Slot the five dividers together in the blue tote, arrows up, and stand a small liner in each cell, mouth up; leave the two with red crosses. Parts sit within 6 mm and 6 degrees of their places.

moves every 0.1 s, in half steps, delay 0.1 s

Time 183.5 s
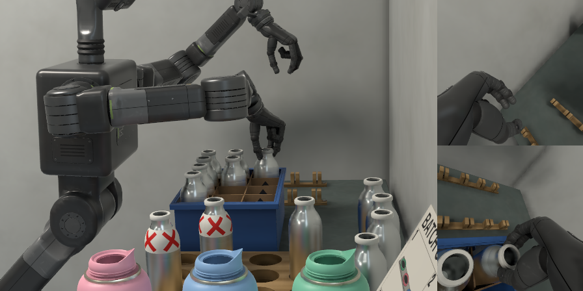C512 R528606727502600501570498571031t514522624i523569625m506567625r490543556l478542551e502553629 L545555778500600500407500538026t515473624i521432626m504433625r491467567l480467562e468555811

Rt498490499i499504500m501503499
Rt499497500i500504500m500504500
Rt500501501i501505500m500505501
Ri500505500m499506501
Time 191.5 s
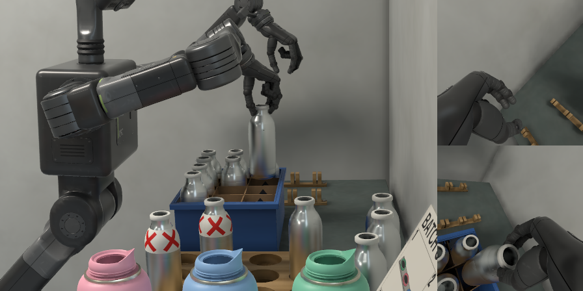C512 R525574707500600503586498551029t515523624i524568625m506567625r490543556l478542551e497532614 L545555777500600500407500538026t515473624i521432626m504433625r491467567l480467562e468555811

R498568499
R498582499
R496592498
R497584497
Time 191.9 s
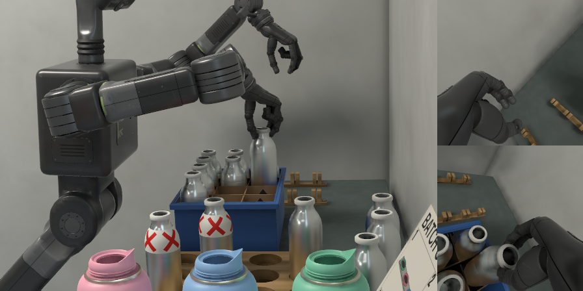C512 R526591707500600504586498551029t515523624i524568625m506567625r490543556l478542551e499540613 L545555778500600500407500538026t515473624i521432626m504433625r491467567l480467562e468555811

R496568498
R498550499
R498532499
R499514497
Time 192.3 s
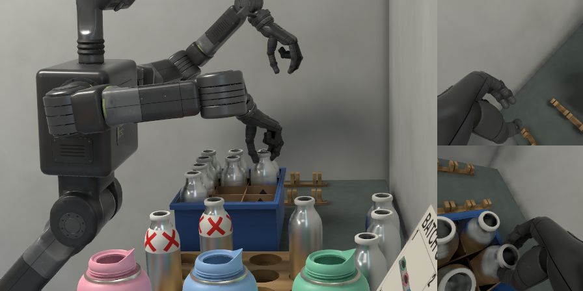C512 R525605707500600504586498551029t515523624i524568625m506567625r490543556l478542551e501549613 L545555777500600500407500538026t515473624i521432626m504433625r491467567l480467562e468555811

hold
hold
R496496498
Rt498493500i500504500m500504500
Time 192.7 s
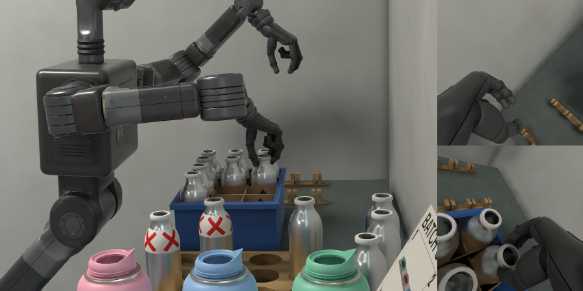C512 R525606707500600504586498551029t515523624i524568625m506567625r490543556l478542551e501550613 L545555778500600500407500538026t515473624i521432626m504433625r491467567l480467562e468555811

Rt497488500i500505500m501503499
Ri499506500m501503499
Rt498488500i500506501m501504500
Rt500496500i500506501m500505501
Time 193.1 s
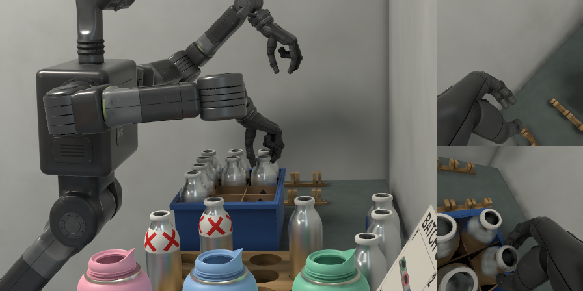C512 R525606707500600504586498551043t513513624i523572625m507570624r490543556l478542551e501550613 L545555778500600500407500538026t515473624i521432626m504433625r491467567l480467562e468555811

Rt500499500i501505500m500505501
Rt500503500i500504500m499505501
Rt500502500i499504499m498505500
Rt500501500i498504499m498505500
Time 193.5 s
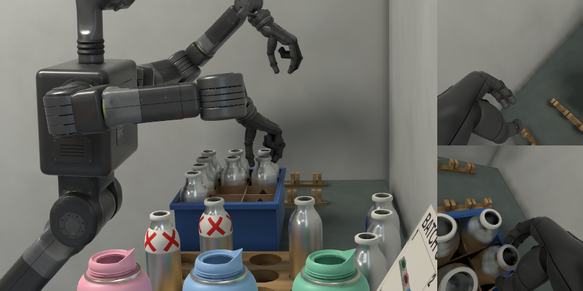C512 R525606707500600504586498551053t513510624i524579626m507576625r490543556l478542551e501550613 L545555778500600500407500538026t515473624i521432626m504433625r491467567l480467562e468555811

Ri498504499m498505500
Rt500499500m499505500
Rm499504500
hold
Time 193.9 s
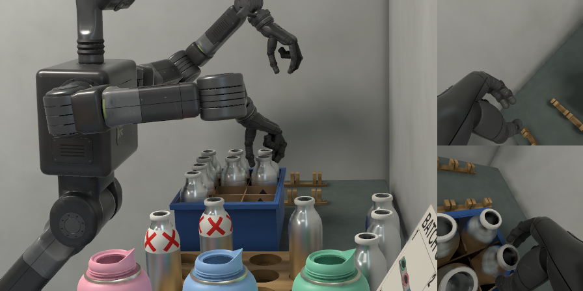C512 R525606707500600504586498551058t513510624i521584625m505582625r490543556l478542551e501550613 L545555778500600500407500538026t515473624i521432626m504433625r491467567l480467562e468555811

R499494497t502498500i502502500m502503500r500497507l501498506
R499464497t502497500
R500434491500502500500t502498500r500498506
R503430458500506500500
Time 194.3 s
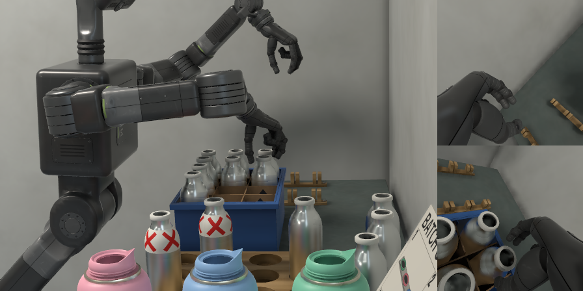C512 R526601707500600504586498551062t514508624i523585625m506586625r490540562l479540556e500548613 L545555778500600500407500538026t515473624i521432626m504433625r491467567l480467562e468555811

R508450423500512500500r500500502l500500502
R513470396500516500500r500500502
R516484389499516502500r500500502
R517490387497516501500r500500502l500500501
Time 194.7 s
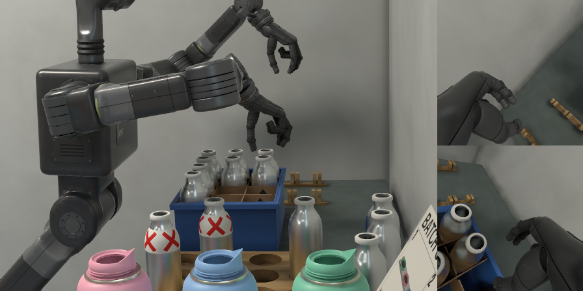C512 R528592690501600504590498543063t515508624i523586625m507586625r490540564l478540558e497542601 L545555777500600500407500538026t515473624i521432626m504433625r491467567l480467562e468555811

R517492387497516501500l500499501
R514492388498516499500
R515494386498516499500
R515496386497516501500
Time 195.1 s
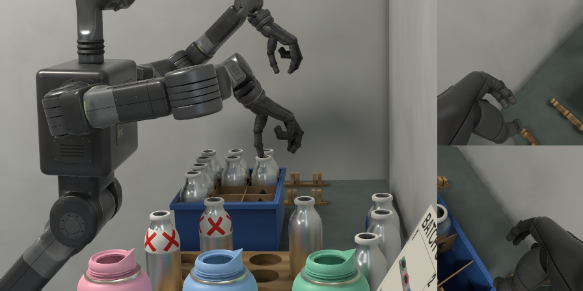C512 R532591667501600503595498532063t515508624i523586625m507586625r490540566l478539559e488542582 L545555778500600500407500538026t515473624i521432626m504433625r491467567l480467562e468555811

R517500387499518502500
R517504387499518502500
R515508386497516501500
R516510389498516499500
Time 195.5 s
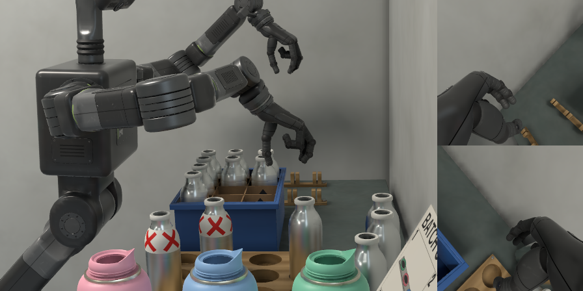C512 R535591645500600502598499521063t515508624i523586625m507586625r490540566l478539559e476545567 L545555777500600500407500538026t515473624i521432626m504433625r491467567l480467562e468555811

R517510387498516499500
R517510387498516499500
R514510388497516501500
R512508403499516502500
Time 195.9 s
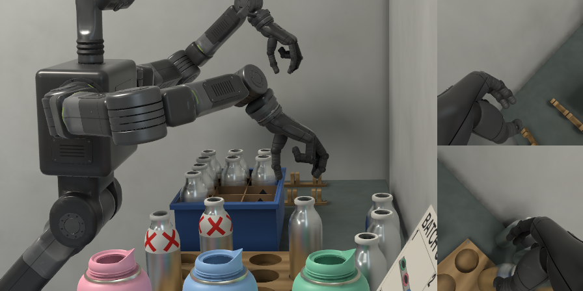C512 R539594619500600500600500508063t515508624i523586625m507586625r490540566l478539559e464548557 L545555778500600500407500538026t515473624i521432626m504433625r491467567l480467562e468555811

R510506423500512500500e465500480
R506502457
hold
hold
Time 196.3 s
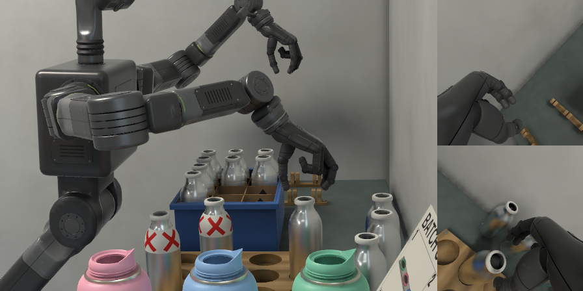C512 R541596605500600501600500501063t515508624i523586625m507586625r490540566l478539559e457549553 L545555777500600500407500538026t515473624i521432626m504433625r491467567l480467562e468555811

hold
hold
hold
R497522501t500506500i500494500m500495500
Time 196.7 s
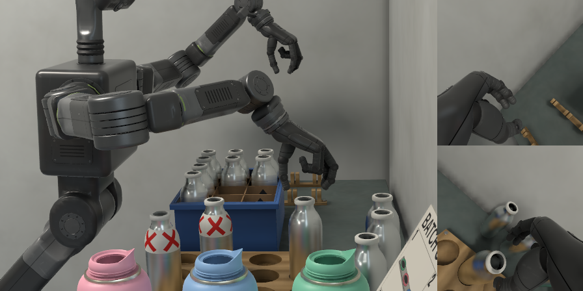C512 R541596606500600500600500501063t515508624i523586625m507586625r490540566l478539559e457549553 L545555777500600500407500538026t515473624i521432626m504433625r491467567l480467562e468555811

R498544504
R497554501m500495500
R498548499t500504500i500495500m500495500
R498528499t500504500i500495500m500495500
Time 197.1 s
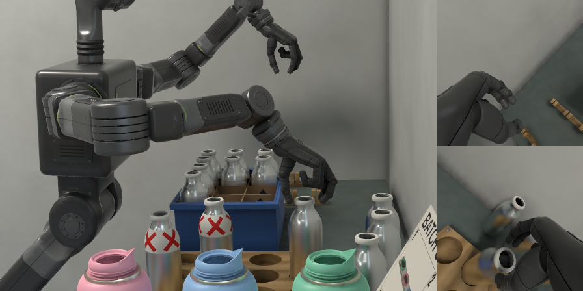C512 R541604606500600500600500501052t515513624i523580625m507581625r490540566l478539559e457552553 L545555777500600500407500538026t515473624i521432626m504433625r491467567l480467562e468555811

Rt500504500m500495500
R498498499t500504500i500496500m500495500
Rt500504500i500496500m500495500
Rt500504500i500496500m500495500
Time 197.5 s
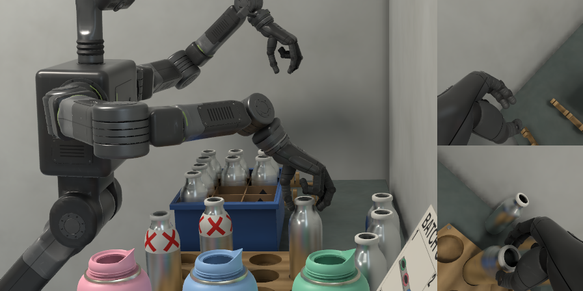C512 R541607606500600500600500501041t515518624i523574625m506574625r490540566l478539559e458553553 L545555777500600500407500538026t515473624i521432626m504433625r491467567l480467562e468555811

Rt500504500i500496500m500495500
Rt500504500i500496500m500495500
Rt500504500i500496500m500495500
Rt500499500i500496500m500499500
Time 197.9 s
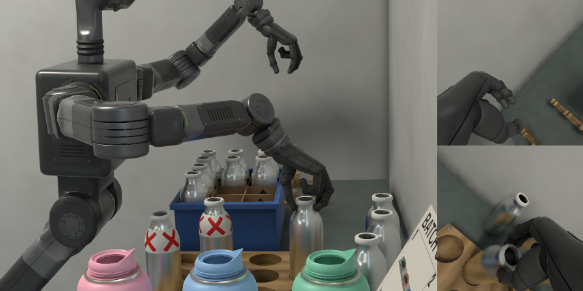C512 R541607606500600500600500501034t515521624i523570625m506569625r490540566l478539559e458553553 L545555777500600500407500538026t515473624i521432626m504433625r491467567l480467562e468555811

Ri500496500
Rt500505499i500499500m500497499
Rt501512498i500499499m500495498r500500498l501500498
R498494499t501510499i500500499m500496499r500500497
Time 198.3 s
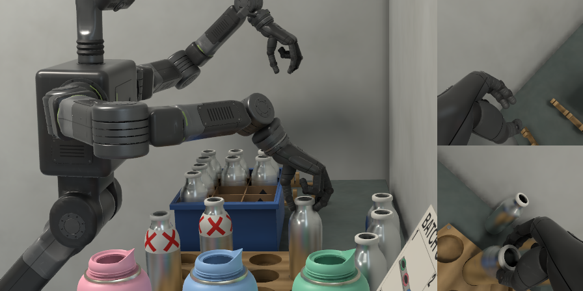C512 R541607606500600500600500501032t515520624i524567625m507568625r490540566l478539559e458553553 L545555777500600500407500538026t515473624i521432626m504433625r491467567l480467562e468555811

R495466507t501509499i500498500l501501497
R489434519t500509498i499496499m499494498r500500497
R479416543t500510498i499495499m499493497r500500497l501500498
R470416563t500511498l500500498
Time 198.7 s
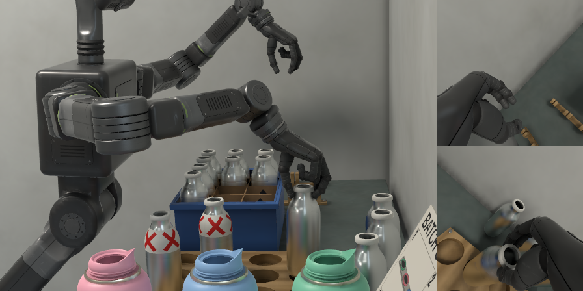C512 R541600608500600500600500501031t515522624i524569625m506569626r490540563l479540556e458551553 L545555777500600500407500538026t515473624i521432626m504433625r491467567l480467562e468555811

R464420576t501513498i500495499m500492498r500500497l500500498
R465424579t501514497i500494499m500492497l500500498e535454531
R465424581r500501497l500501498e537450534
R463426578m500491497l500501498e539448541
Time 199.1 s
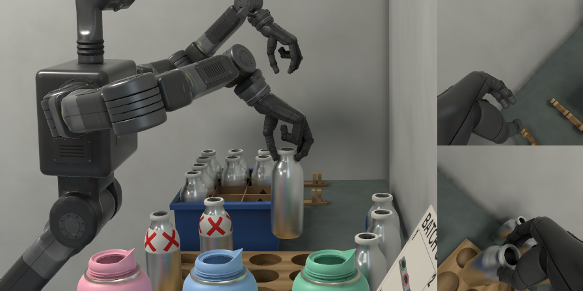C512 R533582625500600500600500501030t515523624i524568625m506568626r490540559l479540554e464543558 L545555777500600500407500538026t515473624i521432626m504433625r491467567l480467562e468555811

R459432583r500501498l500501498e542448549
R459440589e544450554
R456456594e545452561
R455468596i499494498r499501499l500501499e546452570
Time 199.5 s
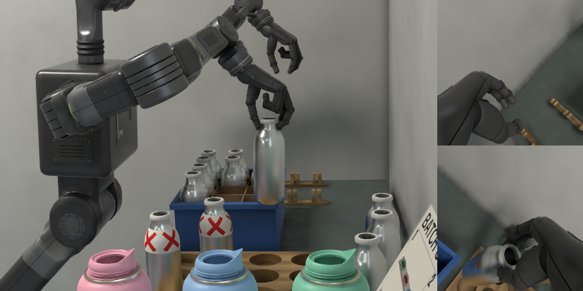C512 R525569644500600500600500501030t515523624i524568625m506568626r490541557l478541552e472532567 L545555778500600500407500538026t515473624i521432626m504433625r491467567l480467562e468555811

R454476600
R454480600
R452484599r500501499
R453484597
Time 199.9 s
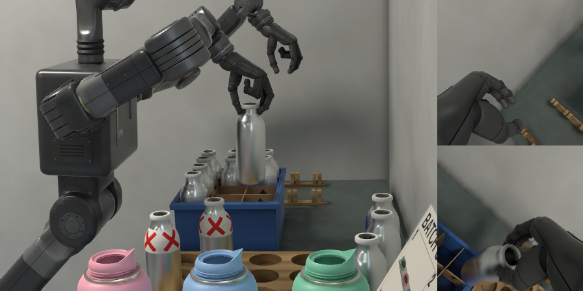C512 R517565663500600500600500501030t515523624i524568625m506568626r490542556l478542551e482523583 L545555778500600500407500538026t515473624i521432626m504433625r491467567l480467562e468555811

R454482600
R455488596
R462508575
R475526548
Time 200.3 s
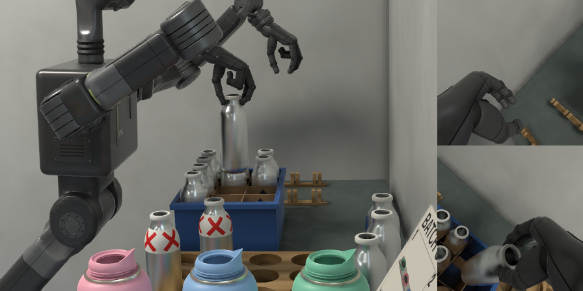C512 R506562686500600500600500501030t515523624i524568625m506568626r490543556l478542551e488515604 L545555778500600500407500538026t515473624i521432626m504433625r491467567l480467562e468555811

R489520519
R497506503
hold
hold
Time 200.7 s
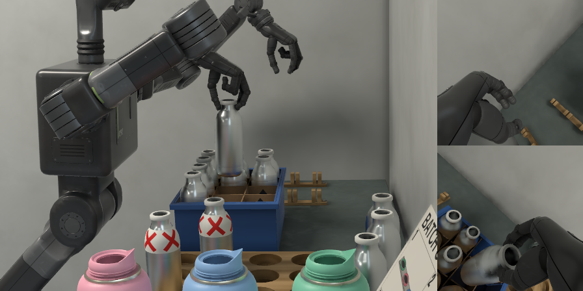C512 R504566691500600500600500501030t515523624i524567625m506568626r490543556l478542551e490515611 L545555777500600500407500538026t515473624i521432626m504433625r491467567l480467562e468555811

R492518499497500497500
R487538499496500494500
R490546498
R495546496499500497500
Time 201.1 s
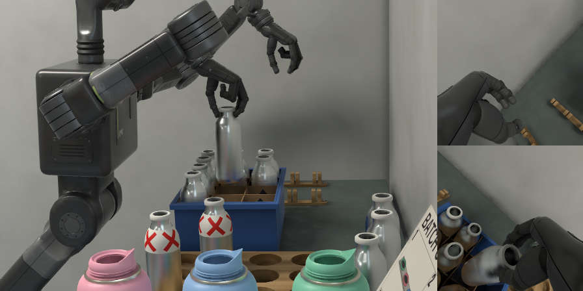C512 R503571691502600499600498501030t515523624i524567625m506568626r490543556l478542551e490516613 L545555778500600500407501538026t515473624i521432626m504433625r491467567l480467562e468555811

R497556497e511518514
R499568497
R498582499
R499592497
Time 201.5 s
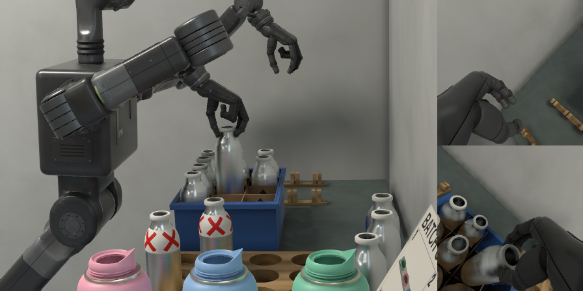C512 R503585691503600498600497501030t515523624i524567625m506568626r490543556l478542551e493520615 L545555777500600500407500538026t515473624i521432626m504433625r491467567l480467562e468555811

R499586497
R499572497
R496550498
R496532498
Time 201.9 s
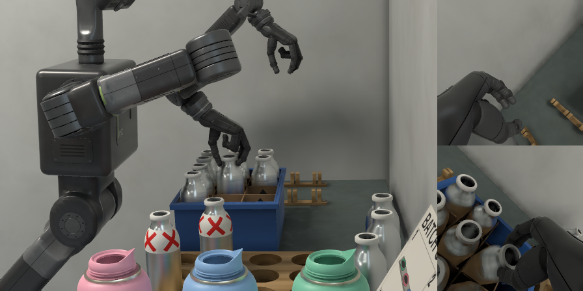C512 R503603691503600498600497501030t515523624i524567625m506568626r490543556l478542551e497530619 L545555778500600500407500538026t515473624i521432626m504433625r491467567l480467562e468555811

R498514499
hold
hold
hold
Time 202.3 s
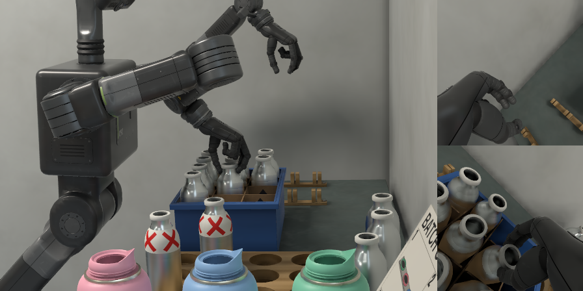C512 R503606691503600498600497501030t515523624i524567625m506568626r490543556l478542551e498533620 L545555778500600500407500538026t515473624i521432626m504433625r491467567l480467562e468555811

Rt497488500i500504500m501504500r500501500
Ri499505500m501503499
Rt498488499
Rt498490499i500505500m500504500
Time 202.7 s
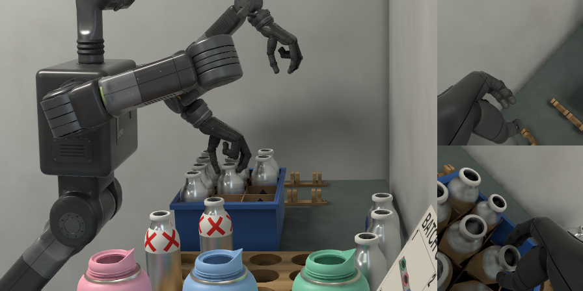C512 R503606691503600498600497501042t513514624i523571625m507571625r490543556l478542551e498533620 L545555778500600500407500538026t515473624i521432626m504433625r491467567l480467562e468555811

Rt499497500i501505501m500505501
Rt500501501i501505501m500506501
Ri501505500m500505500
Rt500502500i499505500m498504500
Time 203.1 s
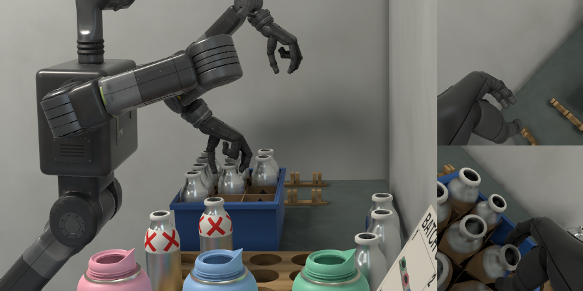C512 R503606691503600498600497501052t512509624i524577626m507576626r490543556l478542551e498533620 L545555778500600500407500538026t515473624i521432626m504433625r491467567l480467562e468555811

Ri498505500m498504500
Ri498505500m498505500
Rt500499500i498503500
Rm499503500
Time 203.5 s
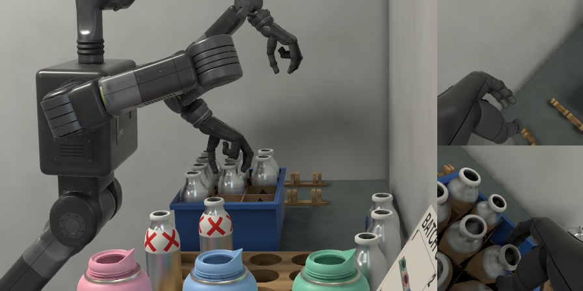C512 R503606691503600498600497501057t512511624i522583626m505582626r490543556l478542551e498533620 L545555778500600500407500538026t515473624i521432626m504433625r491467567l480467562e468555811

R497494497t503498500i502502500m501503500r500497507l501498506
R497464497t503497500i502502500m501503500
R503434493500502500500i502502500r500498506
R525434472500504500500
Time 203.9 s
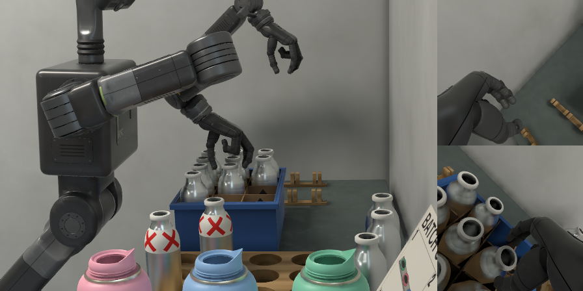C512 R503601690503600498600497501062t515508624i523585626m506585626r490540562l479540556e498531619 L545555778500600500407500538026t515473624i521432626m504433625r491467567l480467562e468555811

R550450446500504500500r500500502l500500502
R567472427502506501500r500500502
R575484419502508501500r500500502l500500502
R578492418502508501500r500500502
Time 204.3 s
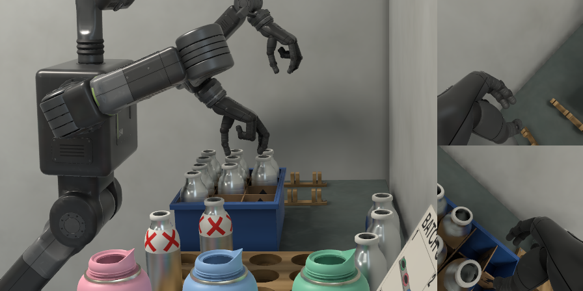C512 R512593681503600498600497497063t515507624i524586626m506586626r490540564l478540558e494527605 L545555778500600500407501538026t515473624i521432626m504433625r491467567l480467562e468555811

R577494420500508500500
R576492422500508500500l500499501
R575492419500508500500
R576494418500506500500
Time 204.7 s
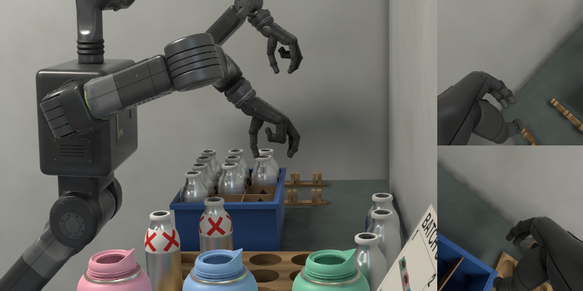C512 R529592664502600499600498492064t515507624i524586626m506586626r490540566l478540559e489530590 L545555777500600500407500538026t515473624i521432626m504433625r491467567l480467562e468555811

R576498418500506500500
R576502418502508501500
R575504419502508501500
R575508419501508498500
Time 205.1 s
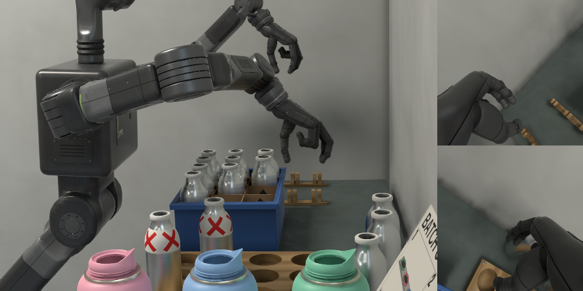C512 R546591647501600499599499487064t515507624i524586626m506586626r490540566l478539560e484534580 L545555777500600500407500538026t515473624i521432626m504433625r491467567l480467562e468555811

R575510419501508498500
R576510418500508500500e500512496
R575508419500508500500
R577508420501508498500
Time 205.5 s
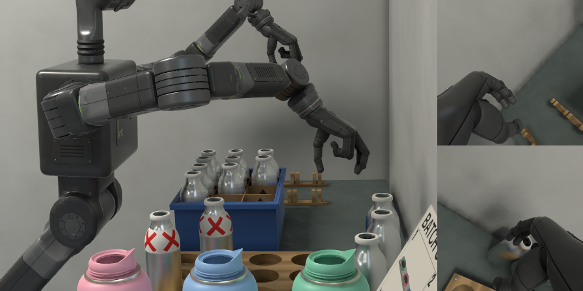C512 R564594628500600499598500480064t515507624i524586626m506586626r490540566l478539560e483538577 L545555777500600500407500538026t515473624i521432626m504433625r491467567l480467562e468555811

R574508421501508498500
R563508432500506500500
R549506447501504498500
R526504470
